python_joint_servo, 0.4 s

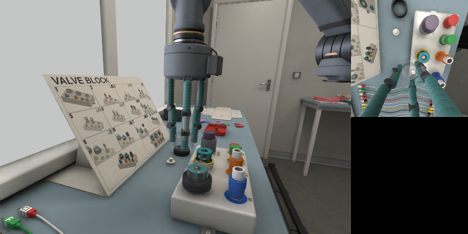R joints 8 -35 40 90 -15 58 -125, 582 168 131, 0 0 -100, -69 -72 0, 43. Torso joints 773. Camera 496 542 269, 27 -94 -22, -96 -28 3
arm.servo_j([0.133, -0.608, 0.693, 1.575, -0.269, 1.019, -2.180])
arm.gripper.move(0.043)
torso.move(0.773)

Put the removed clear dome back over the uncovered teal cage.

arm.servo_j([0.214, -0.695, 0.583, 1.812, -0.226, 0.884, -2.136])
arm.gripper.move(0.033)
